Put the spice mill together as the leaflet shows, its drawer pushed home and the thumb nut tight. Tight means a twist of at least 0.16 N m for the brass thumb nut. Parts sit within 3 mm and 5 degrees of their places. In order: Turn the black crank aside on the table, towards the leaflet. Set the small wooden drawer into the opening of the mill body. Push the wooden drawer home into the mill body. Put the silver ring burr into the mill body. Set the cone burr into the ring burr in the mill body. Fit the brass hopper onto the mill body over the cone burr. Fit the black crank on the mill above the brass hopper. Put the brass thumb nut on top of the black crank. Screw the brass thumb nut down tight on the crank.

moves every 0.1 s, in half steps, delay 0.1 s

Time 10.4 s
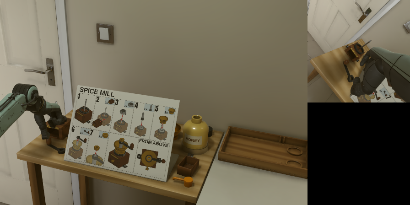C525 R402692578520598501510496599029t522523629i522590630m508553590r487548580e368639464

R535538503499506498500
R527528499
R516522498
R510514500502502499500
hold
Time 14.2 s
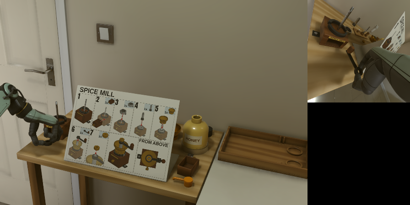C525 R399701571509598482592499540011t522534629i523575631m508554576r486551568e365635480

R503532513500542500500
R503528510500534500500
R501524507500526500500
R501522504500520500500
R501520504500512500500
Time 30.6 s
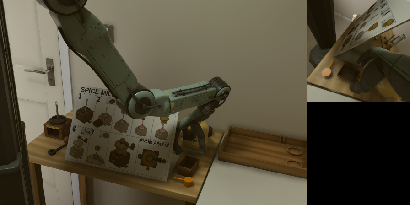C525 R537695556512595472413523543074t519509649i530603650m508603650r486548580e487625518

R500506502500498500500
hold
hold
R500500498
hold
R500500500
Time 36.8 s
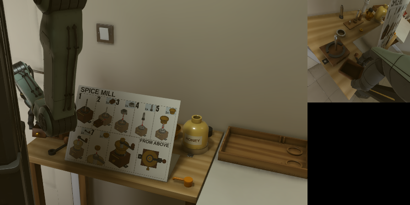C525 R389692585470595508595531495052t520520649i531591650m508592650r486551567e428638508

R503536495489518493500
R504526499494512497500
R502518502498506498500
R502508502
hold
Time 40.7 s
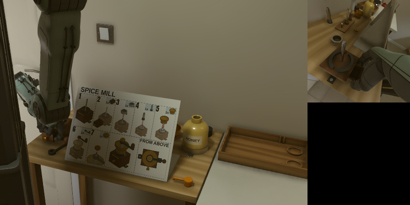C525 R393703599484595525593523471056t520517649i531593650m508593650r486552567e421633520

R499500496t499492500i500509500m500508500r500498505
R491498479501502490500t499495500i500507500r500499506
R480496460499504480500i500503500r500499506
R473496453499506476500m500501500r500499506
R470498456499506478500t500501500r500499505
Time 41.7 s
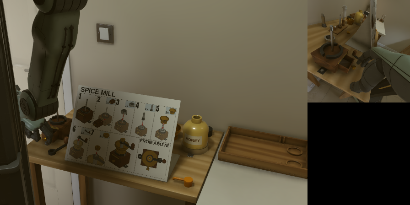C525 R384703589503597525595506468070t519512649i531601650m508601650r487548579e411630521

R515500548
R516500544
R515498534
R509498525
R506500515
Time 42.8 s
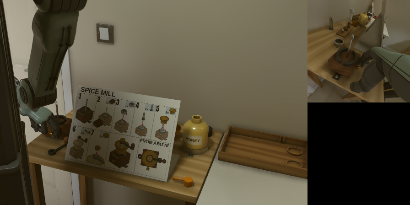C525 R387703603502597524594506467070t519512649i530600650m508601650r487548579e408625531

Rt500482500i496520500m499456464
R502500502t500480498i495518499m500462453
Rt500485498i497515497m501476455
Ri494506498
Rm500498490
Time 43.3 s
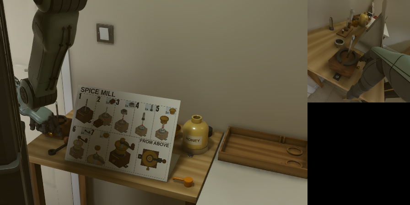C525 R388703603502597524594506468081t519488648i524623650m508553596r487548579e408625531

Rm500500497
R497498496t500502500i499499500
R496488482504494499500t500505501i499495501
R493476465506488499500t500508501i500492501
R496466458510480499500t500509501i500490501
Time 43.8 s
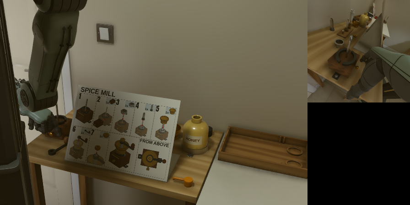C525 R387701601502597526595506471077t519490648i519621649m508553590r487548579e409627528

R499462464514474500500t500511500i500490500
R508452483516472502500t500511500i500490500
R519438509516472502500t500511500i500495500
R531430538514476502500t500505500i500495500
R543426561510482501500t500501500i500498500
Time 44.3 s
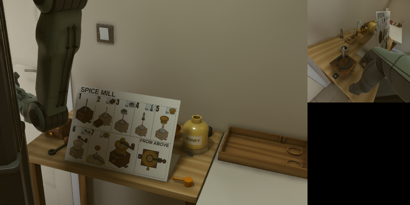C525 R389687598493592538599510496054t520507649i519607650m508553590r487548579e420635512

R549428576508486499500t500506500i500491500m500500498r500500499
R556436583506490497500t500501500i500498500m500500499r500500501
R564448586503492494500t500506500i500494500r500501500
R574462585501492492500t500499500i500502500m500500501r500500501
R581486576499492490500i500502500
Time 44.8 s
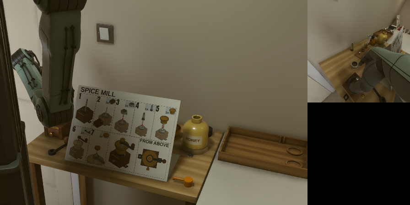C525 R404670619490591541599508508046t520511649i519600650m508553589r487549580e424635517

R583514559498492488500
R580542539498492488500
R573564520499492490500
R559576506499494494500
R544578496501496496500
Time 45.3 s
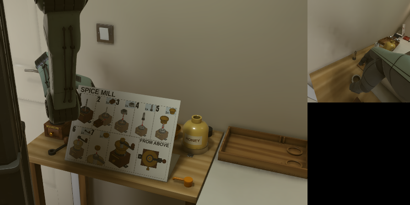C525 R425679631495593537599499515049t520510649i519603650m508553590r487548580e429634522

R529572492501498496500
R517564492
R511552494
R508540497500500500500
R504530497
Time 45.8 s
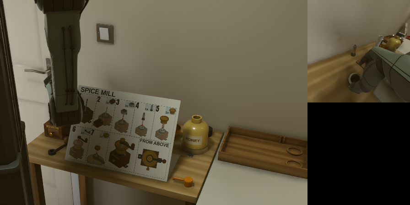C525 R431696630496593537599497517049t520510649i519603650m508553590r487548580e432635519

R500520498
R500510498
R500504500
hold
hold
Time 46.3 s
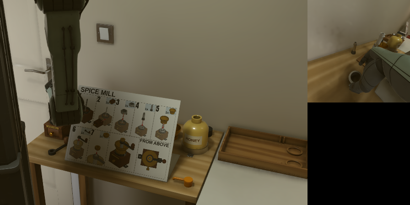C525 R432700630496593537599497517049t520510649i519603650m508553590r487548580e432635519

hold
R498512498500494500500t500502500i500498500
R495524497500488500500t500505500i500495500
R497528496500490500500i500495500
R498524500t500505500i500495500
R500518500500498500500t500504500i500495500
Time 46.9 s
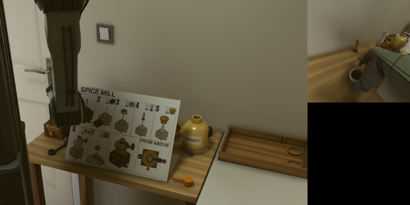C525 R431704630494593537597497523043t520513649i519599650m508553590r487548580e432636518

R500510500t500504500i500495500
R500504500t500504500i500495500
Rt500504500i500495500
Rt500504500i500495500
R500500500t500504500i500495500
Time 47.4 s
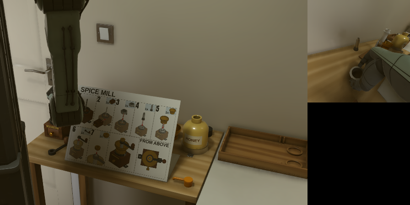C525 R431707630494593537597497524034t520519649i520592650m508553590r487548580e432636518

Rt500502500i500497500
Rt501508499i501491499m500500498r500500497
Rt501515497i502485497m500500496r500500496
Rt501518497i502482497
R500496500t501519497i502481496m500500496r500500496
R498476502m500500496
R494452503r500500497
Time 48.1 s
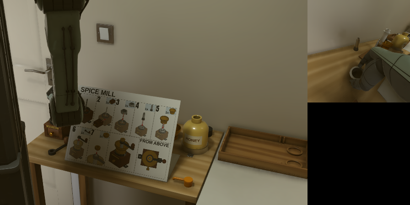C525 R431707630494593537597497524031t519521649i520589650m508553585r487548576e432636518

R482426504502498498500m500500496r500501497
R473406506503496495500
R464394501502492498500m501500496r500501497
R456392492500490500500
R449394483498494502500m500500497r500501497
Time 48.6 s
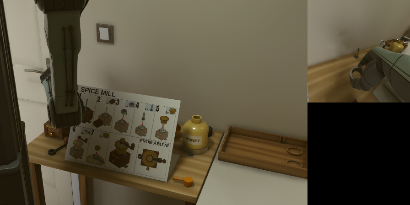C525 R425686631494592538596495527030t519521649i519589650m508553580r487549571e432636517

R442402476497500505500
R428420463497514505500m500501498r500501498
R419440453496526503500
R422468448498532498500
R435496454500532498500
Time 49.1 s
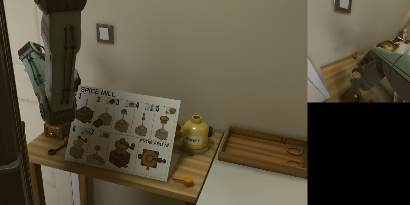C525 R408662622494593537598498520031t519521649i519589650m508554576r486551568e424634519

R461522469500522498500
R484540486498512498500
R495558497498504500500
R500570498
R502568498
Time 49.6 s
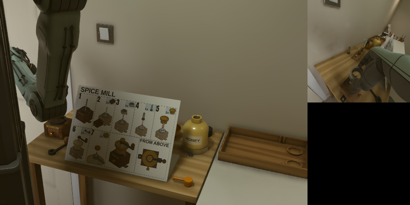C525 R399669615502593537600496502031t519521649i519589650m508554576r486551568e418632521

R500556498
R500544498
R500534500
R500524500
R500514500
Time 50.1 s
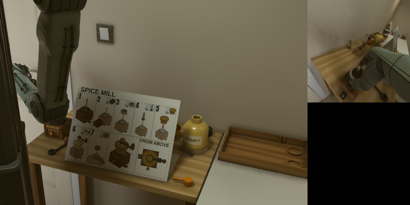C525 R399684615502593537600497502031t519521649i519589650m508554576r486551568e419633520

R500506498
hold
hold
hold
hold
R500500500500502500500
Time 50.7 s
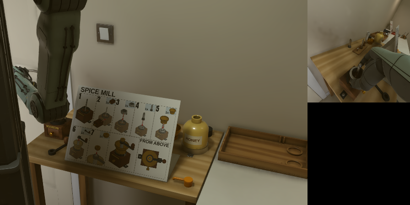C525 R399687615502593537600497503031t519521649i519589650m508554576r486551568e419633520

R500504500
R498506500500502500500
R498508500
R500508500
R500508500
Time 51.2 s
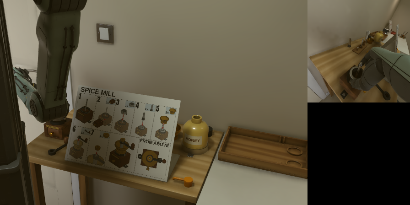C525 R399688615503593537600497501031t519521649i519589650m508554576r486551568e418632521

R500508498
R500510498
R500508500
hold
hold
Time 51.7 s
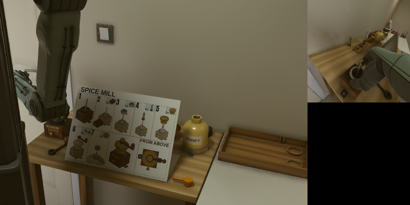C525 R399691615503593537600497501031t519521649i519589650m508554576r486551568e418632521

Rt502514498i502487498r500501500
Rt501505500i501495500
Rt500499500i500501500r500499500
R502496500r500499500
R505478505t500499500i500501500
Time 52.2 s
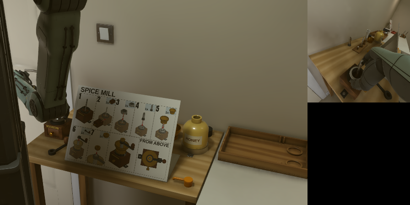C525 R399691615503593537600497501033t519520649i519590650m508554576r487551568e418632521

R510458515
R527450535500502500500t500498500i500503500m500499502r500500502
R548450556500506500500t500495500i500506500m500499507r500499506
R570462571500510498500t500496500i500506500m500498509r500497508
R583474577500514498500m500499509r500498508
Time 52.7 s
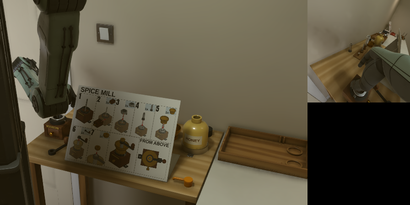C525 R406679624503593537600497498038t519516649i519594650m508553580r487550571e419631525

R593482572500520498500m499500507r500499506
R600486565500524498500
R604488554500522498500
R609488546498520498500r500500501
R610492539496516499500m500500501
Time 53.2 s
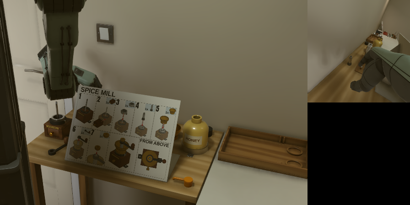C525 R433675642511593534598496480041t519515649i519597650m507552589r487548579e423623542

R606498536496510501500
R593508530496504501500
R580516525496500501500
R561526518
R546530514500498500500
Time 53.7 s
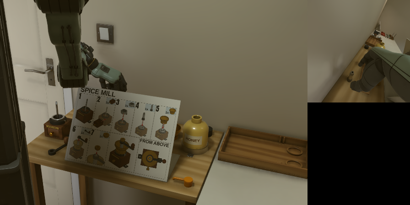C525 R459677651512595529596495474041t519515649i519597650m507552590r487548579e432617553

R531532508500498498500
R519530505500500498500
R508522503
R504514501
R502508498
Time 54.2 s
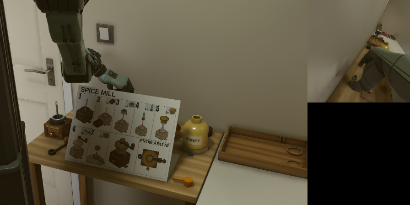C525 R466684653513595528597495475041t519515649i519597650m507552590r487548579e436615557

hold
hold
R498500500
hold
hold
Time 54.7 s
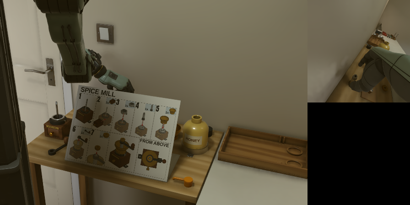C525 R466685653513595529597495475041t519515649i519597650m507552590r487548579e436615557

hold
R500520500t500504500i500496500
R498540500t500505500i500495500
R498544500i500495500
R498538500t500504500i500495500
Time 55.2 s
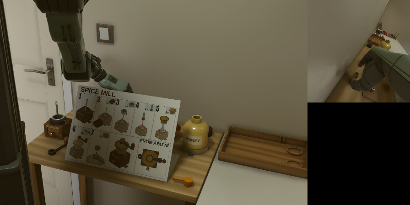C525 R466691653513595529597494475035t519518649i519593650m508552590r487548579e435613559

R498528498t500504500i500495500
R500516498t500504500i500495500
R500508500t501504500i500495500
Rt500504500i500495500
Rt500504500i500494500
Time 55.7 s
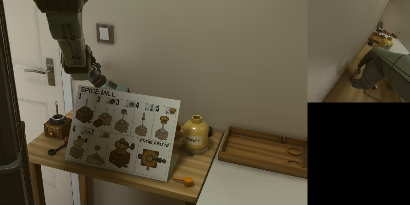C525 R465696653513595529597494475027t519524649i520587650m508552590r487548579e435609563

Rt500505500i500494500
Rt500505500i500494500
Rt500505500i500494500
Rt500505500i501494500
Rt500505500i501494500
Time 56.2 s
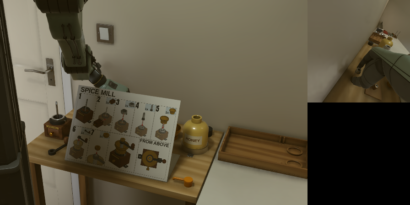C525 R465696653513595529597494475016t519530649i520578650m508552590r487548579e435608563

Rt500505500i501494500
Rt500505500i500499500
Rt500505500
Rt500505500
Rt500506500
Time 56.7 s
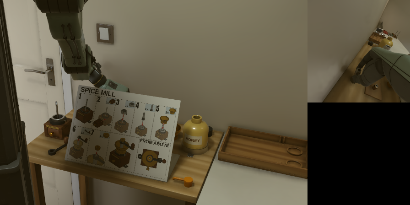C525 R465697653513595529597494475007t520537649i521575651m508552590r487548579e435608563

Rt500504499i501494499
Rt501509497i502487497m500500497r500501498
Rt501515495i503480494m500499496r500500496
R500496500t502517494i503481493
R496478503t502519494i503481494m500500496r500500496
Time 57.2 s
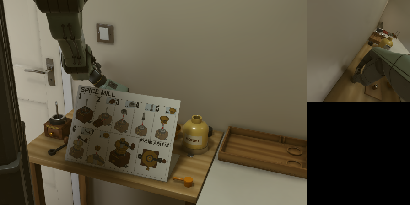C525 R465697653513595529597495475004t520539649i522572650m508552587r487548577e435608563

R487456508498498500500m501500496r500500497
R461438511496490501500i502482494r500500497
R439432510494482501500m500500496r500501497
R434442501496478501500
R438454490496476501500t502520494m500500496r500501497
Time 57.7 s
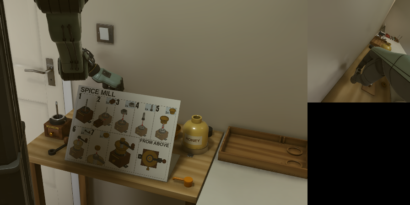C525 R456683656510596527599494484004t520539649i521572650m508552581r487549572e432613559

R443460484496474501500
R442460478498470500500m500501497r500501497
R441460470500466500500
R439460466500466500500
R436456462502462500500t502519494m500501498r500502499
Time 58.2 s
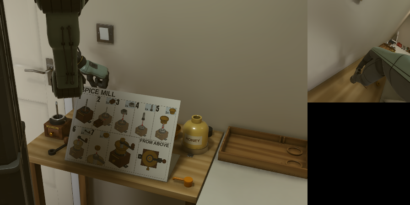C525 R439672649502596526599494512004t520539649i521572650m508553577r486550568e429623545

R434452459502458500500
R431448451500454502500
R426444446500450502500
R425446440502448502500
R425450438503448504500
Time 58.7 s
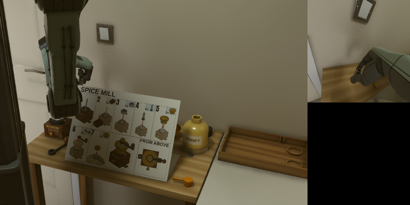C525 R419658636491596526585494552005t520539649i521572650m508554575r486552567e429632527

R433460441501452504500
R442470445501458504500
R453486450501464504500
R461500455501472504500
R471512466501480504500
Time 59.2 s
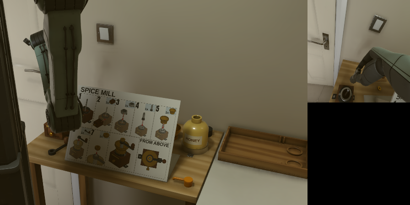C525 R403650620479595521558494581005t520539649i521572650m508554575r486552567e432637512

R483520476500486502500
R492522487500492502500
R497520494500496502500
R498512500
hold
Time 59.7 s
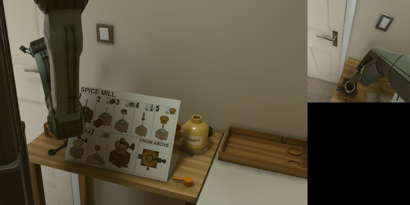C525 R399655615476595520550495587005t520539649i521572650m508554575r486552567e435639505

hold
hold
hold
hold
R500500500500494500500
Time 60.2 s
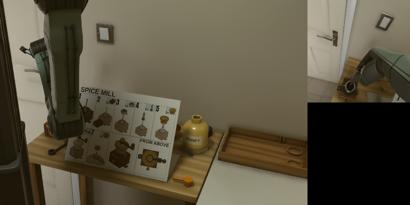C525 R399655615476595520550495587005t520539649i521572650m508554575r486552567e435639505

R500504502498482498500
R501508504495482497500
R500510502
R500508500500498500500
R500508498
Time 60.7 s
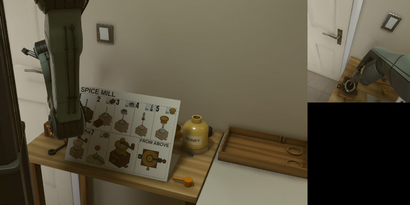C525 R399657616476596515541496591005t520539649i521572650m508554575r486552567e435639505

R500508498
R502510498
R502508500
hold
hold
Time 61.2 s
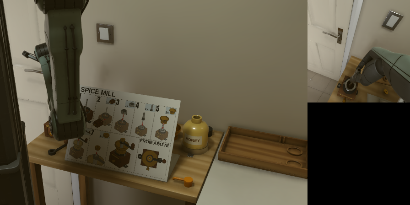C525 R399660616475596515541496591005t520539649i521572650m508554575r486552567e436639504

hold
R500516498
R500536500
R500552500
R500556500
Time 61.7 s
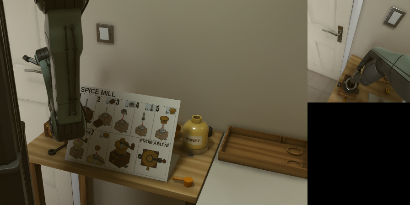C525 R399665616475596515541496591005t520539649i521572650m508554575r486552567e436639503

R500554498
R502546498500502500500
R500530498500516500500
R498518498500530500500
R498510498500536500500
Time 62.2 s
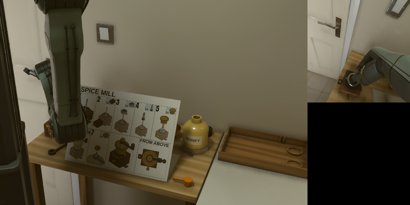C525 R399677616476596517548496588005t520539649i521572650m508554575r486552567e437640500

R500506498500536500500
R500506498500536500500
R498504498500536500500
R498506498500536498500
R498508500500534498500
